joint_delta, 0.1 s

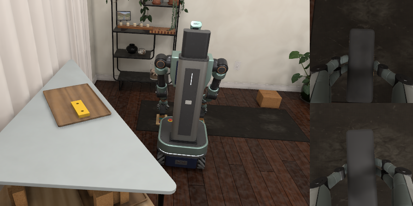R joints 15 -3 47 -4 -41 90, 525 -201 146, 34 1 -94, 5 -100 0, 51, tips 0 -35 145, 12 34 146, -12 34 146. L joints 8 -4 57 -8 -45 97, 503 206 156, 35 3 -94, 4 -100 -2, 51, tips 0 33 144, 12 -35 146, -12 -35 147. Torso joints 297. Base. Camera -1886 145 1546, 87 5 -48, 9 -99 5

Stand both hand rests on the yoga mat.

R506501480500514501485t500539485i500467489m500467489 L504501484499512502485t500462485i500534490m500534490 B500500500
